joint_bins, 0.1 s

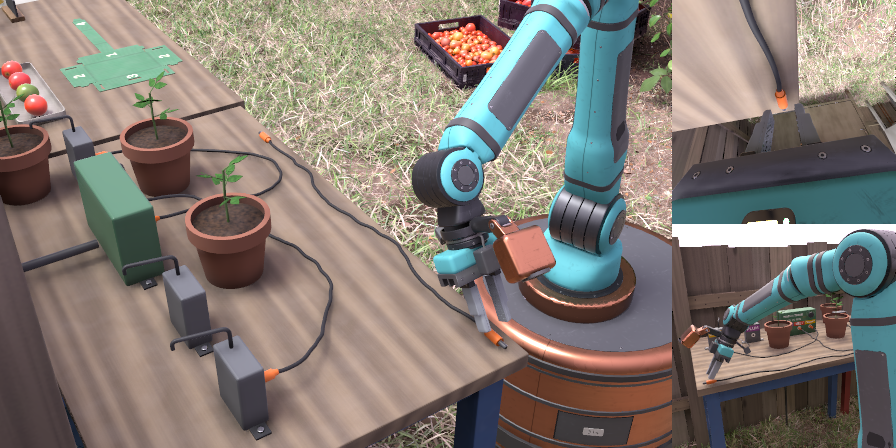R joints -14 4 112 36 60 -91, 651 258 840, 2 53 -85, -100 5 1, 30. Camera 1392 873 1661, -49 -66 -57, -79 61 -2

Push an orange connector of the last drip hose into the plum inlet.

128 128 129 128 126 129 70
